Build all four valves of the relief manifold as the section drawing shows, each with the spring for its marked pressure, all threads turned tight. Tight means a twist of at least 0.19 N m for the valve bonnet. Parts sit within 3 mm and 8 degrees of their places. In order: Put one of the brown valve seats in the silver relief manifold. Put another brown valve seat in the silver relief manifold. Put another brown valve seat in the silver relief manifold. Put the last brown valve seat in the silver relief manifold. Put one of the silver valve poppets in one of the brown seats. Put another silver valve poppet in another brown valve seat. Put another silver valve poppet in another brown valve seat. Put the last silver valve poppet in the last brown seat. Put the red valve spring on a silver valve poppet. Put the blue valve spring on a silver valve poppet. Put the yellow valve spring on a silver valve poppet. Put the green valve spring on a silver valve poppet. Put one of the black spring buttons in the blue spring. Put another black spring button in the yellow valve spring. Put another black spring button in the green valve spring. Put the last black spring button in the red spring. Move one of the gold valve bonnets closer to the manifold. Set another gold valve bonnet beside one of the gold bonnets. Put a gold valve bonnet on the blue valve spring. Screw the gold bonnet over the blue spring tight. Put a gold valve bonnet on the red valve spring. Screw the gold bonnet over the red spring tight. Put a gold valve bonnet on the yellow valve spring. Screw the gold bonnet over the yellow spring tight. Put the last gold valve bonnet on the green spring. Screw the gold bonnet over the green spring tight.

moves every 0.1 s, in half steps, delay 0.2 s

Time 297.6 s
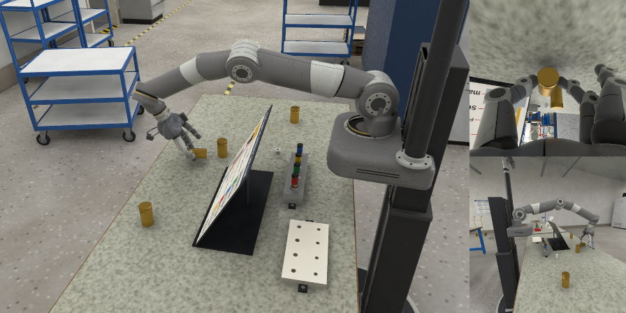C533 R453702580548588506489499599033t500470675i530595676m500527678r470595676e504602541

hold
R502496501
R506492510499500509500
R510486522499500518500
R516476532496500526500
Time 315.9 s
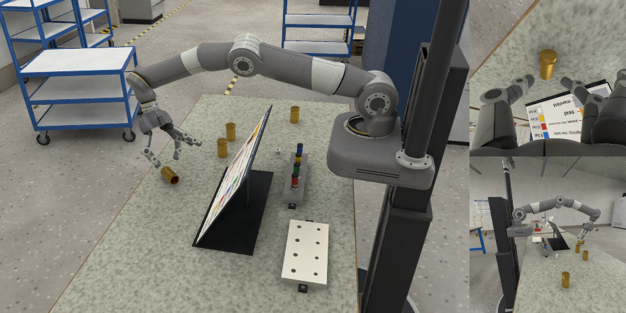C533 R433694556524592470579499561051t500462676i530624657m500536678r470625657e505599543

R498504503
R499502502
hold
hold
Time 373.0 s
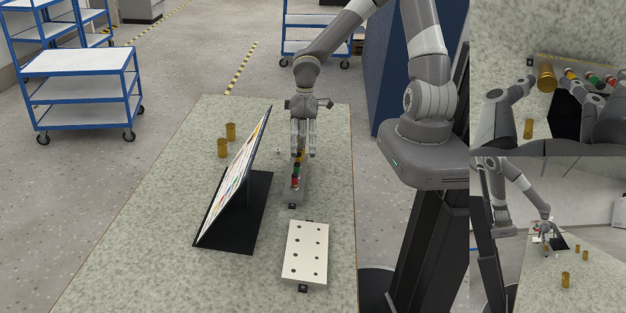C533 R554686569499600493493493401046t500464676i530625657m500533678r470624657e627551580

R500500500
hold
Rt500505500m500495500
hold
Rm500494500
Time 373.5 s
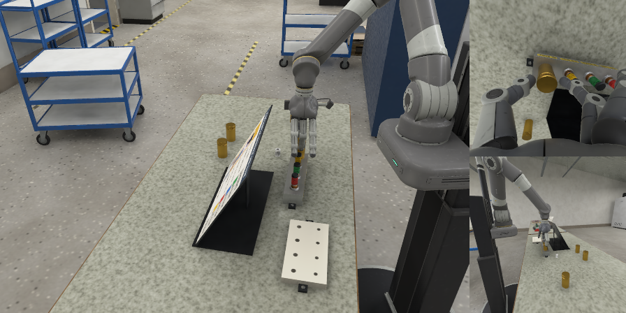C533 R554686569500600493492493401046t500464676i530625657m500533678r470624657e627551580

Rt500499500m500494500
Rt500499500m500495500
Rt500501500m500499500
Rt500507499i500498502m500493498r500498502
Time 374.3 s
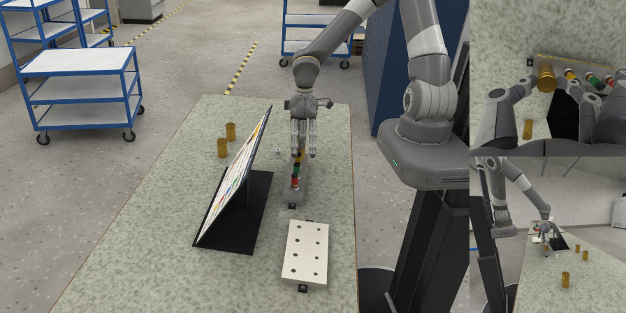C533 R554686569500600493492493401034t500468676i530621660m500526678r470621660e627551580

R498500499500566500500t500514496i500492506r500492506e498484480
R498500499502592501500i500492505r500492505
R500500500502600501500i500492505r500492505
R500500500499602502500i500492505r500492505
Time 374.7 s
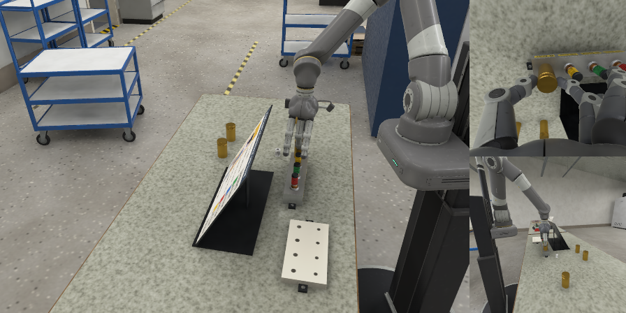C533 R554686569498600494460493408033t500469675i530612667m500525678r470612667e626549578

R500500500499600502500i500492505r500492505e482474459
R500500500500600500500i500492505r500492505
R500500500500602500500
R500500500500600500500
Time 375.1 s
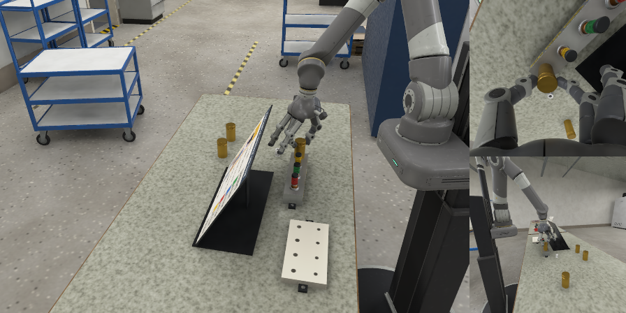C533 R554686569493600498407493463033t500469675i530603673m500526678r470602673e622542568

R502500501500598500500
R502500501500596500500e477488463
R502500501500596500500
R503500502500596500500
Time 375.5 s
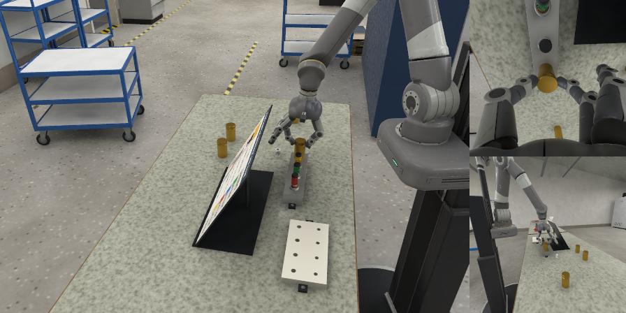C533 R553686569494600503408493538033t500469675i530598675m500526678r470598675e616538557

R503500502500598500500
R504500500500584500500
R504500500500544500500
R504500500501512498500
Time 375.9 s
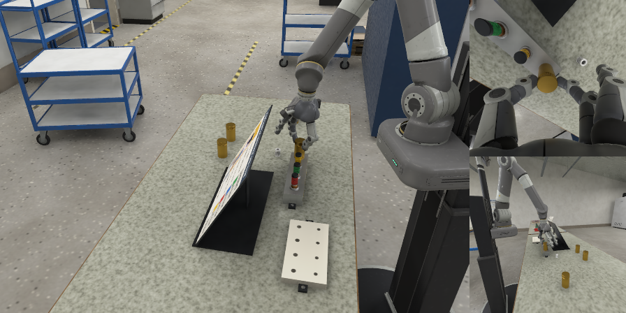C533 R553686570497600506458493590033t500469675i530598675m500526678r470598675e611536550

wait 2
Rt500508498m500487496
Rt500501500m500498500
R504500500498496499500t500499500m500501500
R503500499498488499500t500497500m500502500
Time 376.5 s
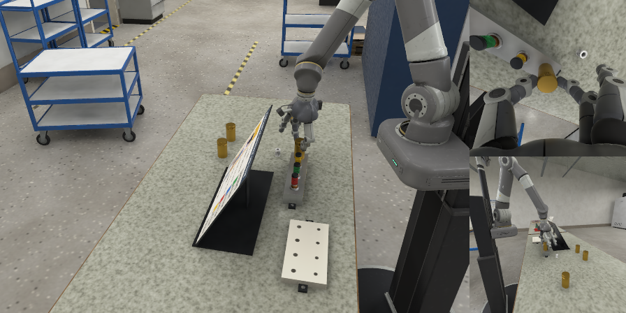C533 R553686570498600507469492595033t500469675i530598675m500526678r470598675e609536548

R503500499500454500500t500496500m500503500e513502517
R501500498500418500500t500495500i500505497m500506500r500505497
R500500500500404500500t500497500i500515491m500506499r500514491
R500500500500402500500t500499500i500520487r500516490
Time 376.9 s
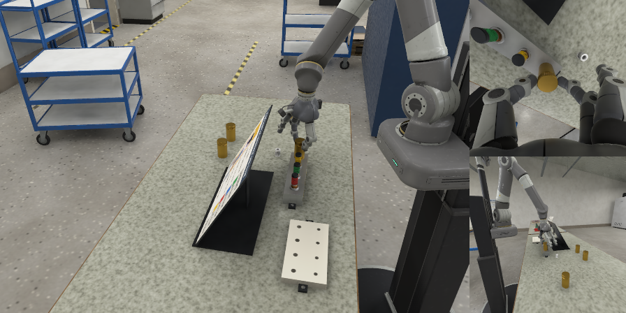C533 R554686569497600506454493588039t500467676i530598675m500529679r470598676e610536550

R500500500500402500500i500519487m500501500r500516489e529512541
R502502501500400500500i500512490r500514489
R501500503500400500500i500507494r500511492
R500500500498402499500i500503497r500507494
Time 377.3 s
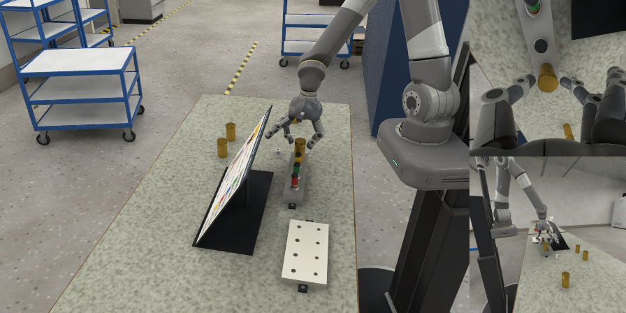C533 R554686569493600503406493533047t500464676i530616664m500534678r470613666e616538557

R498500499498402499500i500505496r500504497e528526551
R500500500500402500500
R500500500500402500500i500505496
R500500500500402500500i500502498e520532549
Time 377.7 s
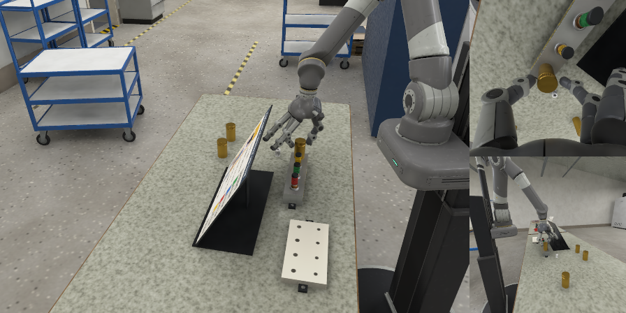C533 R554686569494600497410493458047t500464676i530620661m500534678r470624658e622542568

R499502502500402500500
R499502502500408500500i500501499
R500500500501444498500
R501500498501482498500i500503497
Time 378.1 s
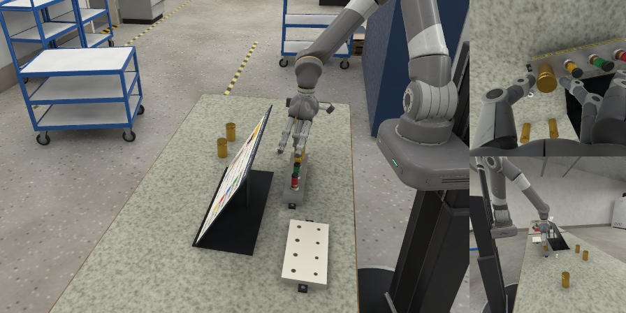C533 R554686569497600493464493407047t500464676i530623659m500534678r470625657e627549578

hold
hold
Ri500503497
hold
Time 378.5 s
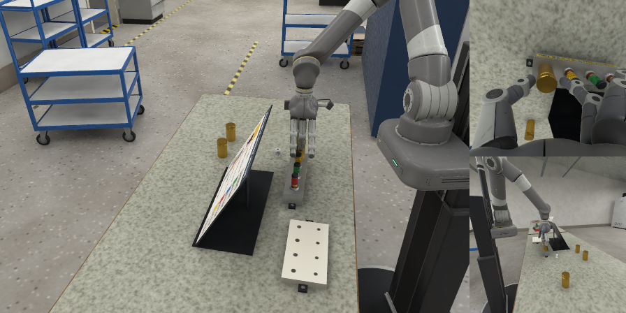C533 R554686569500600493489493401047t500464676i530623659m500534678r470625657e627551580

Rt500505500i500502498m500494500
hold
Rt500505500m500494500
Rt500499500i500503497m500494500
Rt500499500m500494500
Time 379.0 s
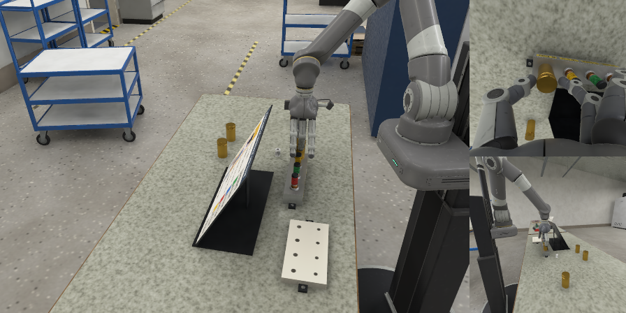C533 R554687569500600493489493401043t500466676i530622660m500531678r470625657e627550580

Rt500501500m500498500
Rt500508498i500502498m500492497r500498502
Rt500513497i500499501m500485495r500494505
Rt500516495i500495504m500480492r500492506
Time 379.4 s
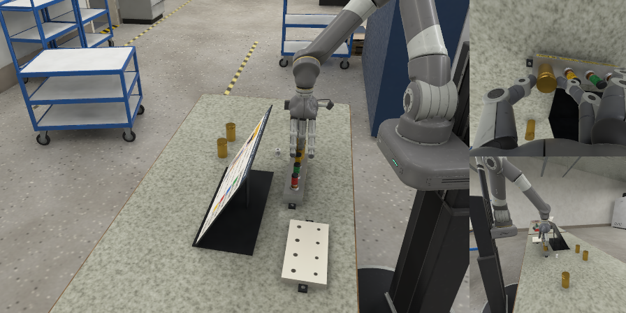C533 R554686569500600493489493401037t500466676i530621660m500526679r470625657e627550580

Ri500493506r500492506
R498498499500524500500t500515496i500492506m500479493r500492506
R498498499500564500500i500493505m500479493r500492505e498484480
R498498499502590501500i500495503r500492505
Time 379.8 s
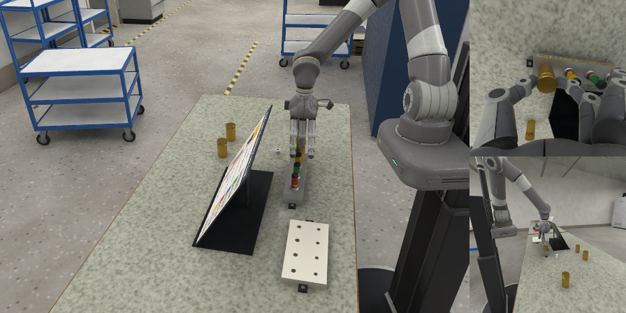C533 R554687569500600493489493401033t500469675i530616664m500525678r470617663e627551580

R500498500502598501500r500492505
R500498500500600500500i500501499r500492505
R500498500499600502500r500492505
R500498500499600502500m500479492r500492504e479476457
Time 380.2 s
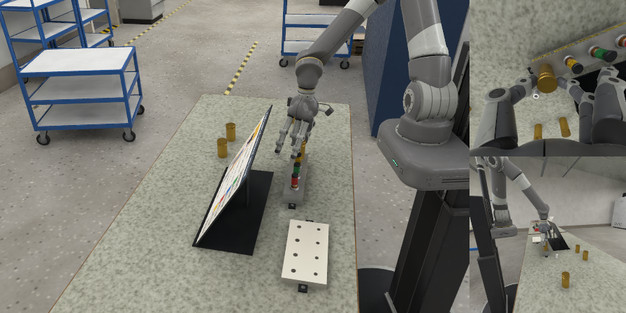C533 R554687569496600495441494419033t500469676i530606672m500526678r470609668e624545573

R500498500500600500500r500492504
R502498501500600500500
R502498501500600500500
R502498501500600500500e476490462
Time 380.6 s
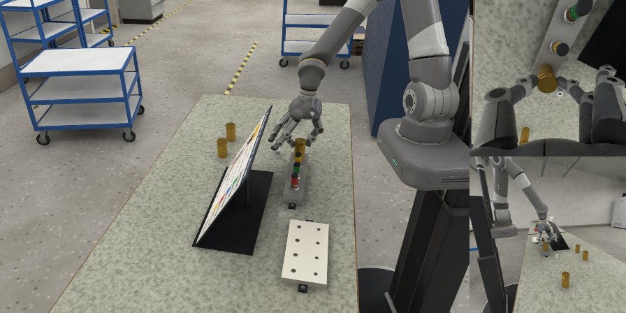C533 R554687569493600499402493484033t500469676i530603673m500526678r470600674e619540563

R502498501500598500500
R503498502500600500500
R503498502501600498500
R503498502501576498500
